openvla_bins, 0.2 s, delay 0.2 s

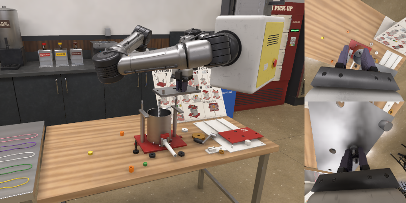R 149 -66 1179, 0 95 32, 81 19 -56, 20. L -88 -181 1197, -24 75 61, 82 -18 54, 36. Base. Camera 631, 1 -95 -33

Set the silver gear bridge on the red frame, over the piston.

115 142 104 128 129 128 26 128 128 128 128 128 128 97 128 128 128
